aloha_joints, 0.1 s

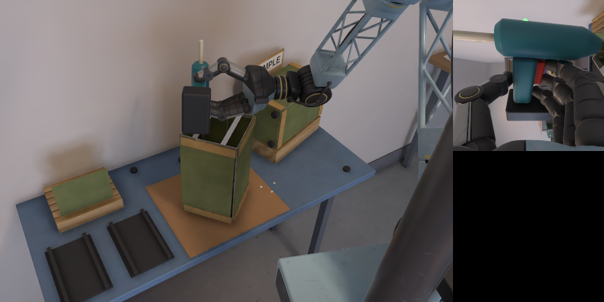R joints 13 33 20 125 93 76 28, 600 312 441, 7 100 -1, -9 0 -100, 46, tips 0 -37 175, 30 33 177, 0 32 178, -30 17 179. Torso joints 571. Base. Camera -243 426 986, 74 -16 -65, -19 -98 3
[0.232, 0.580, 0.354, 2.179, 1.617, 1.335, 0.483, 0.30, 0.000, -0.037, 0.175, 0.030, 0.033, 0.177, 0.000, 0.032, 0.178, -0.030, 0.017, 0.179, 0.571, 0.000, 0.000, 0.000]

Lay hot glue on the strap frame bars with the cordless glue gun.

[0.270, 0.548, 0.344, 2.195, 1.559, 1.379, 0.517, 0.22, 0.000, -0.027, 0.173, 0.030, 0.028, 0.176, 0.000, 0.028, 0.176, -0.030, 0.003, 0.174, 0.572, 0.000, 0.000, 0.000]
